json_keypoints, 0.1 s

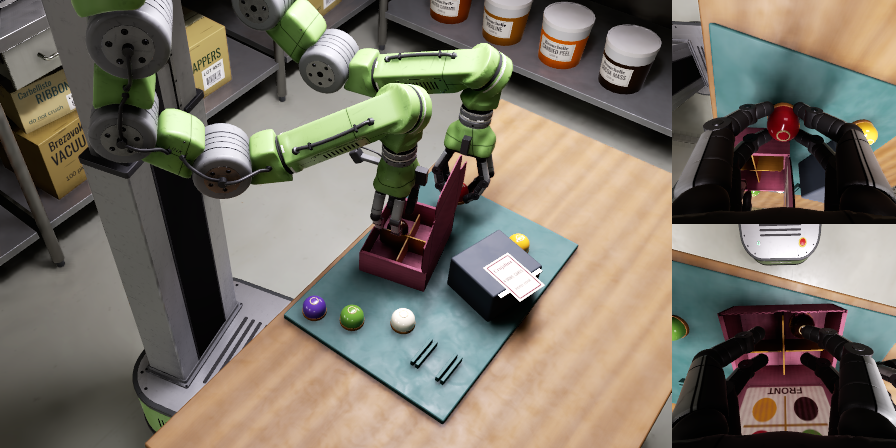R 420 9 956, 0 1 -100, 0 100 1, 40, tips 19 -28 146, 18 27 146, -18 28 146, -18 -28 146. L 501 153 928, 0 -23 -97, 100 2 0, 20, tips 19 17 146, 18 -19 146, -18 -21 147, -18 20 146. Base. Camera 720 -908 1972, -28 62 -73, 91 41 0
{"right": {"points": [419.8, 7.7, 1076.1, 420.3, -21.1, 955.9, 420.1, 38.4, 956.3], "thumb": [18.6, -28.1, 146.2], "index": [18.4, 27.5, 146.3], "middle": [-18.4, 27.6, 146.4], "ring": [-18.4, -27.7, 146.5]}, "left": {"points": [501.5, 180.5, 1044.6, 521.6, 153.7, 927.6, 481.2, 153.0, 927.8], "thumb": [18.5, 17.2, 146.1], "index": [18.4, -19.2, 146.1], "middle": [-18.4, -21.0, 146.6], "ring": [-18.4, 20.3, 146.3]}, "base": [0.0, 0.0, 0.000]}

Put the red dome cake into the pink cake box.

{"right": {"points": [419.6, -52.6, 1081.7, 420.0, -82.8, 961.6, 419.7, -21.4, 961.8], "thumb": [18.6, -28.9, 146.2], "index": [18.4, 28.5, 146.2], "middle": [-18.4, 28.7, 146.4], "ring": [-18.4, -28.8, 146.4]}, "left": {"points": [466.9, 171.8, 1062.4, 484.8, 152.5, 944.6, 460.7, 143.1, 945.4], "thumb": [18.4, 15.6, 145.7], "index": [18.4, -17.4, 145.4], "middle": [-18.4, -16.4, 145.3], "ring": [-18.4, 16.4, 145.2]}}
